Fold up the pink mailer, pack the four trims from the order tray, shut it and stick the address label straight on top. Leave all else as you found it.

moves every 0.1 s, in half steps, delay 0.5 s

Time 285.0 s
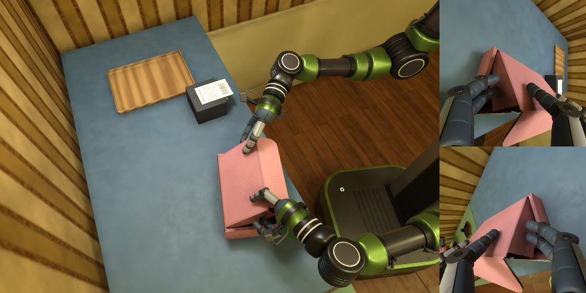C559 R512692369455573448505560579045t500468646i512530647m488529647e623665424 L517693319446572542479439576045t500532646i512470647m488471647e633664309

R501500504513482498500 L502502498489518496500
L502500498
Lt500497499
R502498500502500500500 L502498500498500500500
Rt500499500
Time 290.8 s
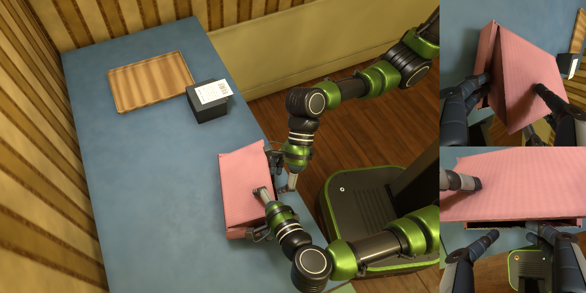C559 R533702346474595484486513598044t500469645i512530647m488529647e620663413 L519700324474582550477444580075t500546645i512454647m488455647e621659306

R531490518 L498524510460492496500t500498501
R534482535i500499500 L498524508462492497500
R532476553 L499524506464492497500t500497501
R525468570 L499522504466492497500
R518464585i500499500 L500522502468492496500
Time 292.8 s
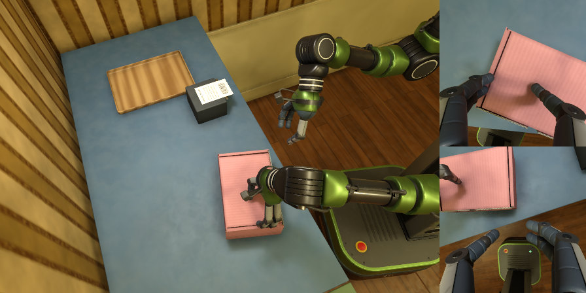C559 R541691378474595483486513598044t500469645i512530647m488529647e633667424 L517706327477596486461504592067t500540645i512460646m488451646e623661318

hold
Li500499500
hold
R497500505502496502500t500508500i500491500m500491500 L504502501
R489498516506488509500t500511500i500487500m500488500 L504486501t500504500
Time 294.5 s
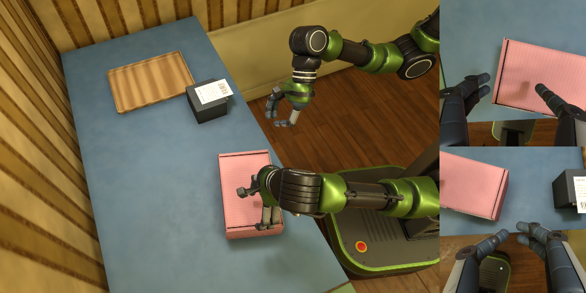C559 R531690391454588490455486588002t500490641i512510644m488510644e629667424 L517697323481598493483504598075t500547646i512455646m488454646e615657315

R471502543522468525500 L502496492501516496500
R471504543521468527500
R469504543519468526500
R469506543519468526500 L502498500
R469508545521466527500
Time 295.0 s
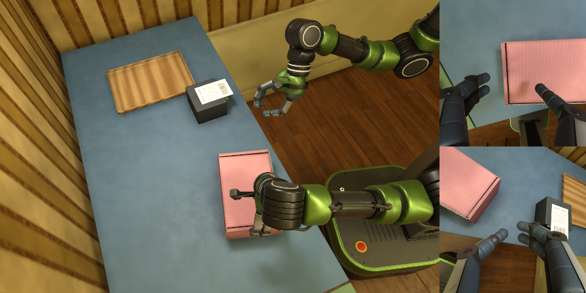C559 R524689400439579490440462570017t500483646i512516647m488516647e629666426 L516695319487599498507503600075t500547646i512455646m488454646e607652312

R471512545521466527500
R471512545521468527500
R471514543521468527500
R469514543521468527500
R469516543521468527500
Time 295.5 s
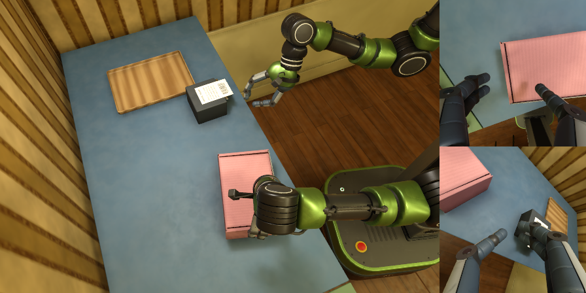C559 R516690410428567485435441547018t500482646i512517647m488517647e628666427 L516695318488599499513503599075t500547646i512455646m488454646e606651311

R469514545521468527500
R469516545521468527500
R469516545521468527500
R469516545521468527500
R471514541520470524500
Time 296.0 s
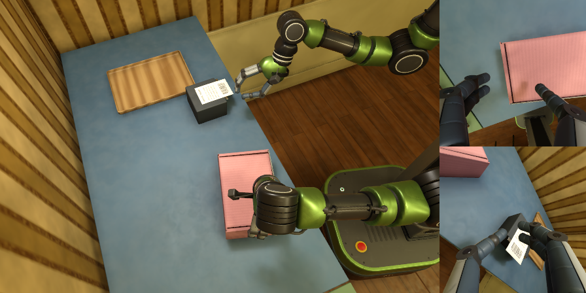C559 R508693420420554474441421517018t500482646i512517647m488517647e627666429 L516695319488599499513503599075t500547646i512455646m488454646e606651311

R477512536518472522500
R482508527513480517500
hold
hold
R502498500
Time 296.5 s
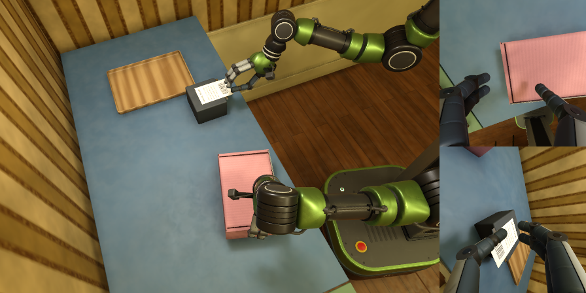C559 R501697429418543462456411493018t500482646i512517647m488517647e623665432 L516695319488599499513503599075t500547646i512455646m488454646e606651311

hold
hold
hold
hold
R502498498
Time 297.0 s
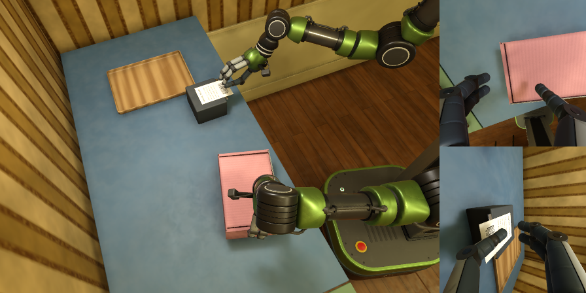C559 R498698433419539456466408482018t500482646i512517647m488517647e621664434 L516695319488599499513503599075t500547646i512455646m488454646e606651311

hold
R502496498
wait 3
B499501499
B495505489
B489513473
B484520461
B484520462
B490512476
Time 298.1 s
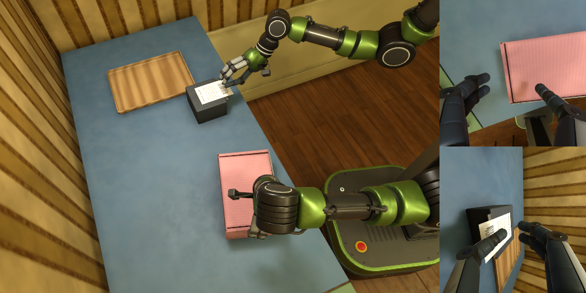C559 R498698433419539456466408482018t500482646i512517647m488517647e622664434 L516695319489599499513503599075t500547646i512455646m488454646e606651311

hold
hold
R493508507
hold
hold
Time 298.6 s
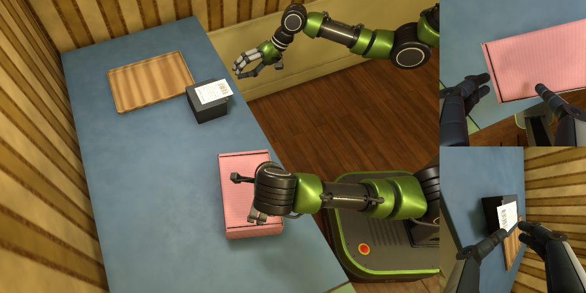C559 R513697444415539465464408486018t500482646i512517647m488517647e636664432 L519694328488599500523503597075t500547646i512455646m488454646e606651312

hold
hold
hold
hold
hold
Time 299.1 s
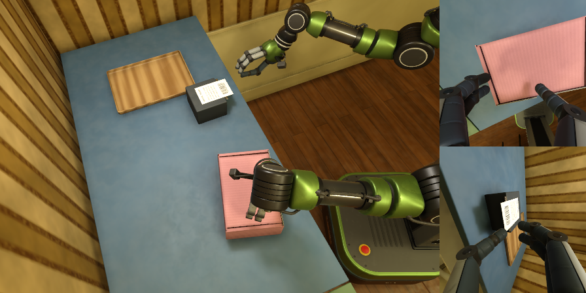C559 R512699446415539465464408486018t500482646i512517647m488517647e636664432 L517695330489599500524503597075t500547646i512455646m488454646e606651312

hold
hold
R495508495499500506500
R487522491495500513500
R480534488492498519500
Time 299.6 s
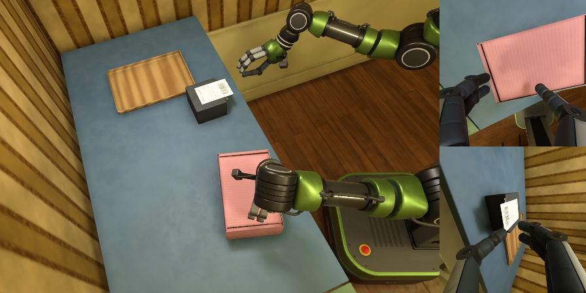C559 R513698445415539466464408486018t500482646i512517647m488517647e636664432 L518695329489599500524503597075t500547646i512455646m488454646e606651312

R476540485491498523500
R474542485491500523500
R474540485491500523500
R474532485492500519500
R472522486495500515500
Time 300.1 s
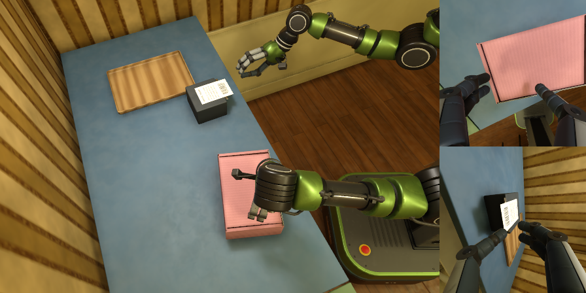C559 R511700444413534465468406487018t500482646i512517647m488517647e636664432 L518695329488599500524503597075t500547646i512455646m488454646e606651312

R470514486
R472508486499500506500
R482502490
hold
hold
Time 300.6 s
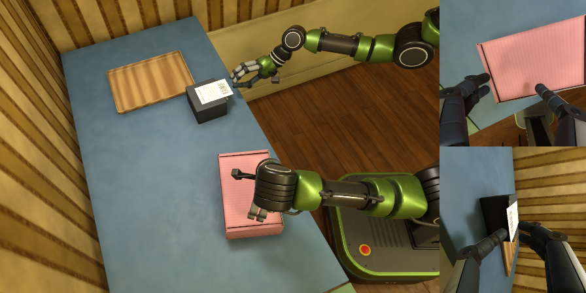C559 R505709441409517462484402493018t500482646i512517647m488517647e632663433 L518695329488599500524503597075t500547646i512455646m488454646e606651312

hold
Rt500505500i500496500m500496500
Ri500495500m500495500
Rt500506500i500495500m500495500
Rt500506500i500494500m500494500
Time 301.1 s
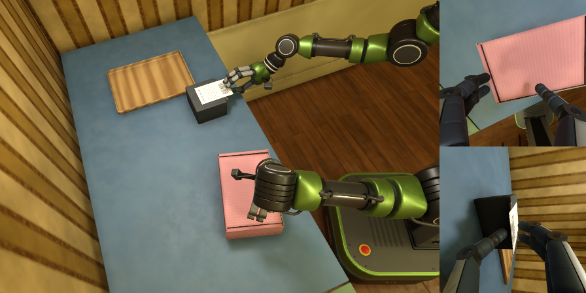C559 R500710439408514462488401494018t500482646i512517647m488517647e629662433 L518695329488599500524503597075t500547646i512455646m488454646e606651312

Rt500506500i500495500m500495500
Rt500506500i500494500m500494500
Rt500505500i500494500m500494500
Rt500503499i500498499m500498499
R502496500t500504498i500498498m500498498
R506490501500500498500
